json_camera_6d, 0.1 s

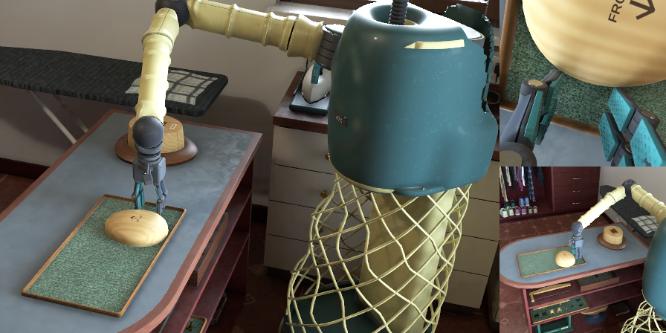R -284 107 1955, -5 86 50, -98 -15 16, 51. Base. Camera 1917, 5 -87 -50
{"arm": {"position": [-0.284, 0.107, 1.955], "rotation": [-0.217, 0.481, -0.849, -0.975, -0.150, 0.164], "gripper": 0.051}, "base": [0.000, 0.000, 0.000]}

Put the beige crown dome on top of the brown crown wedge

{"arm": {"position": [-0.293, 0.123, 1.926], "rotation": [-0.220, 0.480, -0.849, -0.974, -0.152, 0.166], "gripper": 0.050}, "base": [0.000, 0.000, 0.000]}
